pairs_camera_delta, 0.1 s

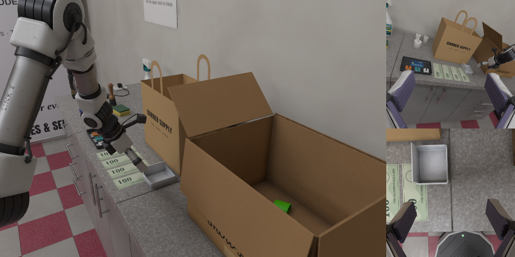R -177 108 979, 41 69 60, 52 37 -77, 96. L -781 -194 1062, 96 -1 28, 28 6 -96, 96. Camera 648, 0 -90 -43

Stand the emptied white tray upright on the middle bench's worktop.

R: position x=+2 y=+1 z=+1 grip=+1 | L: position x=+0 y=+0 z=+0 rotation rx=+0.1 ry=+0.0 rz=+0.0
